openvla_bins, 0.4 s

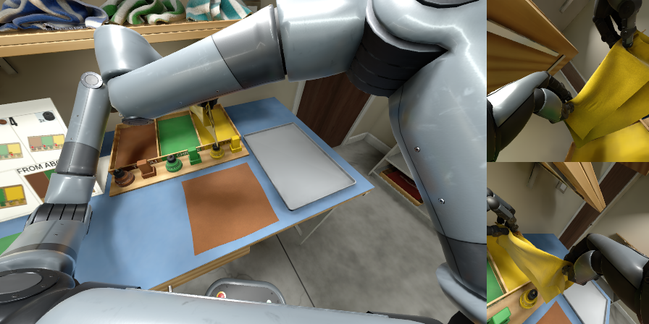R -106 -163 462, 14 43 89, 60 -76 27, 0, tips 18 45 121, 24 58 125, 6 52 123, -14 43 57. L -212 -239 581, 66 12 74, -53 76 36, 0, tips 19 -46 120, 25 -61 125, 6 -60 125, -13 -54 121. Base. Head 5 49. Camera 1298, 0 -66 -75

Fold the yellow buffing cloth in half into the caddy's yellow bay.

104 108 149 151 123 128 0 128 128 128 128 128 128 128 128 128 128 128 128 119 103 158 127 127 128 0 128 128 128 128 128 128 128 128 128 128 128 128 128 128 128 128 128
